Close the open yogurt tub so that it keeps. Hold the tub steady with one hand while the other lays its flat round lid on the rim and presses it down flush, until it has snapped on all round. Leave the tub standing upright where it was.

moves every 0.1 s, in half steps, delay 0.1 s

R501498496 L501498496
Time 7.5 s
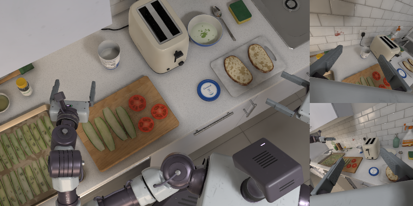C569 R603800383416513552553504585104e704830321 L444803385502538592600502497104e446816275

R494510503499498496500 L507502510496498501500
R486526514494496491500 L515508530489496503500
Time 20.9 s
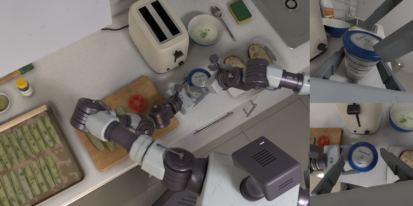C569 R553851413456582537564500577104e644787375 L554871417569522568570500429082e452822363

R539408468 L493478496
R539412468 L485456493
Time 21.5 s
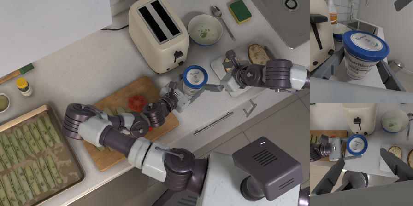C569 R562831406456582537564500577104e652773370 L545860415567523570572500431082e444812351

R503498497 L388484486503484500500
L384490487500482500500
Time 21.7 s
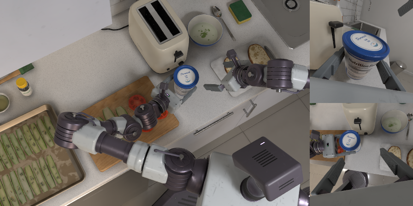C569 R561831406456582537564500577104e652773370 L534858414564522574576500435082e440808342

L381492493500480500500
L383492500500480500500e482466419
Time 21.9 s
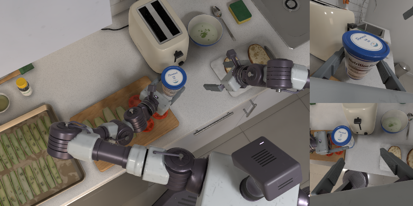C569 R562831406456582537564500577104e652773369 L522858413559523578580500440082e437803332

L384496516501480499500e487476435
L384498530501478499500
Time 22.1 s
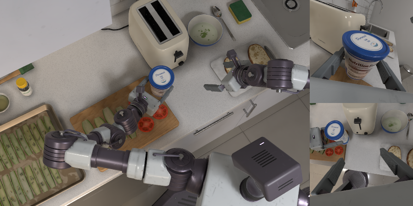C569 R562831406456582537564500577104e652773369 L510857414553523582584500445082e436801325

L391500545501478501500
L396504557501476501500
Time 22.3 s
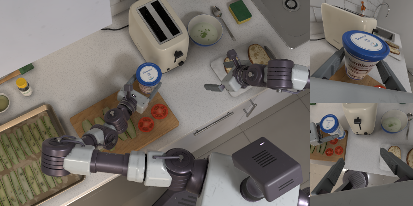C569 R562831406456582537564500577104e652773370 L499858418547522585587500452082e436799322

L402502568501478501500
L407504577500478500500
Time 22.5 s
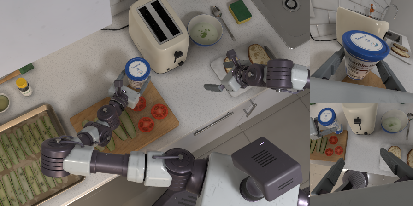C569 R562831406456582536564500577104e652773370 L489858425541522589591500458082e436799323

L410504580500478500500
L414506578500478500500
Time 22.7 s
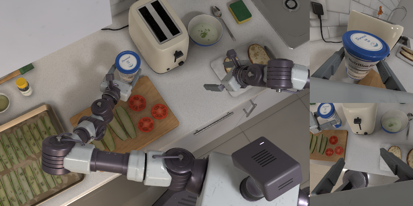C569 R562831406456582537564500577104e652773369 L479859433534522591594500465082e436800326

L426514567501482501500
L440522556501486501500
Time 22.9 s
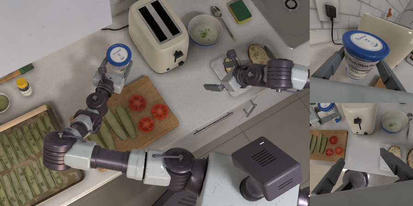C569 R562831406456582537564500577104e652773369 L471861441528523593596500471082e437802330

L459534541
L471540528500496500500
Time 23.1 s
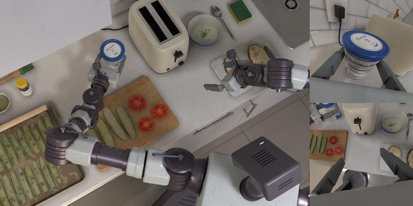C569 R562831406456582537564500577104e652773369 L466864445526522594596500474082e438804334

L484540515
L493530507
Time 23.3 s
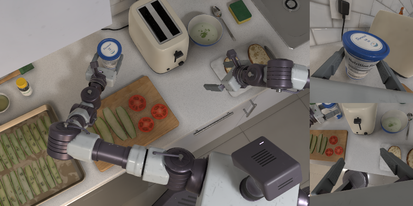C569 R562831406456582537564500577104e652773369 L464868448525523594597500474082e439806338

L499516501
hold
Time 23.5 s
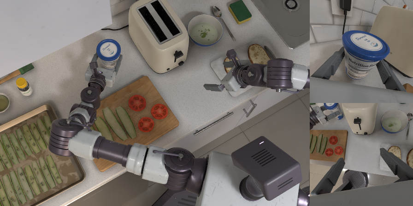C569 R562831406456582537564500577104e652773369 L463871448525522594597500474082e439807340

hold
hold
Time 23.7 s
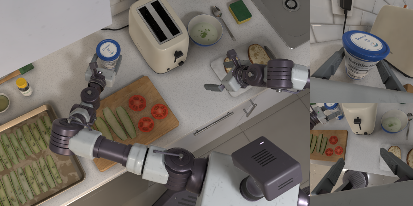C569 R562831406456582537564500577104e652773369 L463871448525522594597500475082e439807340

hold
L503500497500500500522
hold
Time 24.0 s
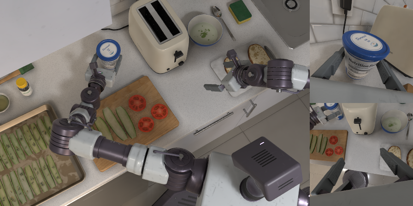C569 R562831406456582537564500577104e652773369 L463871448525522594597500474082e439807340

hold
hold
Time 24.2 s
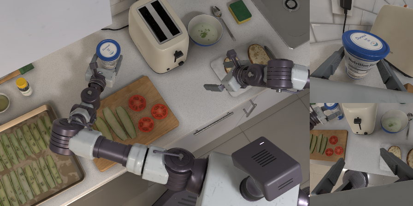C569 R562831406456582537564500577104e652773369 L464871448525523594597500475092e439807340

hold
hold
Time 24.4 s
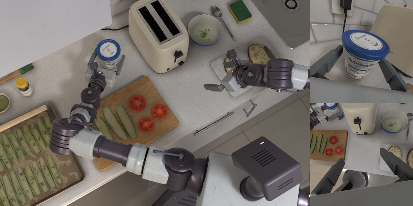C569 R562831406456582536564500577104e652773369 L464871448525523594597500475104e439807340

L499494484
L491488462
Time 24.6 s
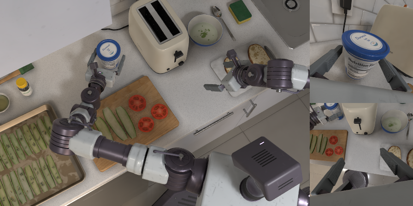C569 R562831406456582537564500577104e652773369 L464871448525522594597500474104e439807340

L484480432
R501498496e494502503 L477472408e482470428
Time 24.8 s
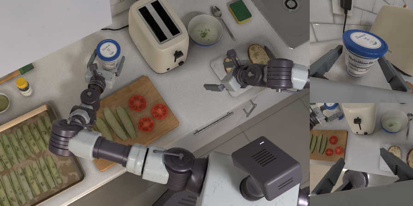C569 R562831406456582536564500577104e652773369 L462870444525523594597500475104e438805335

Re497496500 L474466394
L473460392
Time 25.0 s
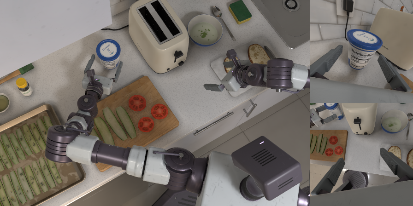C569 R562831406456582536564500577104e652773369 L460867434524523594597500475104e436801326

L477462408
L484468429
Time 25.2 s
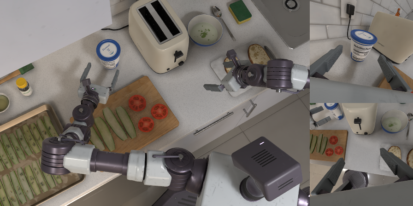C569 R562831406456582537564500577104e652773369 L457864424524523594597500475104e435797317

L491480456
L496490479
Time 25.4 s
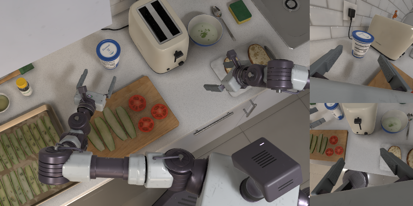C569 R562831406456582537564500577104e652773369 L456861417524523594597500475104e436794313

hold
hold
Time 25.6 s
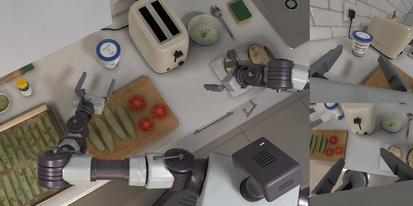C569 R562831406456582537564500577104e652773369 L455860416525523594597500475104e436793312

hold
hold
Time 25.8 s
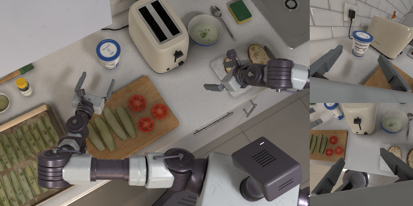C569 R562831406456582536564500577104e652773369 L455860416525523594597500475104e436793312

hold
hold
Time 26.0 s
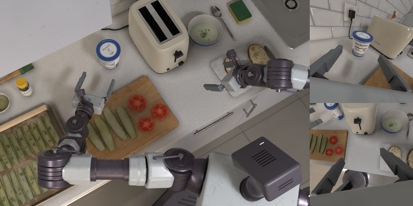C569 R562831406456582537564500577104e652773369 L455860416525522594597500475104e436793312

hold
hold
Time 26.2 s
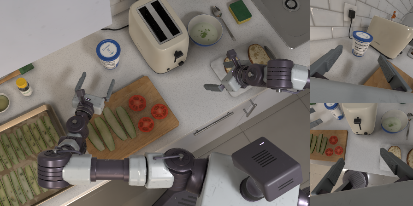C569 R562831406456582537564500577104e652773369 L455860416525522594597500475104e436794312

hold
hold
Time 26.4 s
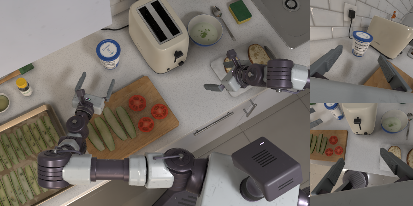C569 R562831406456582537564500577104e652773369 L455860416525522594597500475104e436794312

done
